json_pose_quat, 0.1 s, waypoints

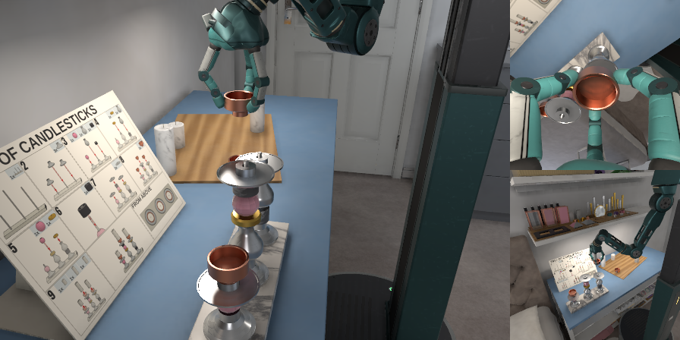R 315 335 1058, 1 0 -100, -92 -40 0, 52, tips 0 -33 152, 30 17 152, -30 17 152. Base. Camera 112 1040 1285, 21 -87 -45, -97 -24 1
{"arm": {"position": [0.315, 0.335, 1.058], "rotation": [0.001, -0.836, 0.549, -0.004], "gripper": 0.052, "thumb": [0.000, -0.033, 0.152], "index": [0.030, 0.017, 0.152], "middle": [-0.030, 0.017, 0.152]}, "base": [0.000, 0.000, 0.000]}

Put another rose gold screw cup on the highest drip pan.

{"arm": {"position": [0.297, 0.384, 1.071], "rotation": [0.000, -0.873, 0.488, 0.002], "gripper": 0.037, "thumb": [0.000, -0.021, 0.148], "index": [0.014, 0.010, 0.146], "middle": [-0.015, 0.011, 0.147]}}
